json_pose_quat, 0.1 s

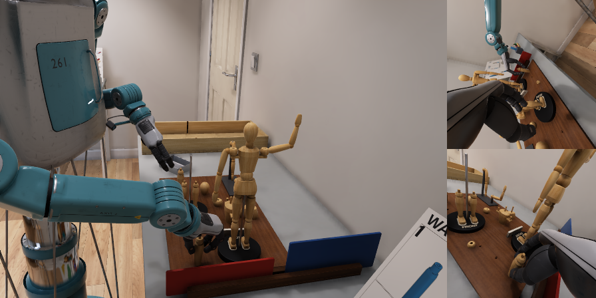R 465 -108 839, -19 25 -95, 80 60 0, 19, tips 15 31 125, 24 64 126, 6 64 125. L 304 134 930, 39 27 -88, -60 80 -2, 39, tips 15 -20 124, 24 -74 125, 7 -74 125. Base. Camera 585 -727 1333, -12 92 -36, 99 15 6
{"right": {"position": [0.465, -0.108, 0.839], "rotation": [0.140, -0.443, -0.883, -0.070], "gripper": 0.019, "thumb": [0.015, 0.031, 0.125], "index": [0.024, 0.064, 0.126], "middle": [0.006, 0.064, 0.125]}, "left": {"position": [0.304, 0.134, 0.930], "rotation": [0.236, -0.307, 0.920, 0.067], "gripper": 0.039, "thumb": [0.015, -0.020, 0.124], "index": [0.024, -0.074, 0.125], "middle": [0.007, -0.074, 0.125]}, "base": [0.000, 0.000, 0.000]}

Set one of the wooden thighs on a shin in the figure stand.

{"right": {"gripper": 0.003, "thumb": [0.015, 0.031, 0.124], "index": [0.024, 0.064, 0.125], "middle": [0.006, 0.059, 0.125]}, "left": {"position": [0.302, 0.168, 0.918], "rotation": [0.229, -0.376, 0.893, 0.091], "thumb": [0.016, -0.020, 0.124], "middle": [0.007, -0.073, 0.125]}}
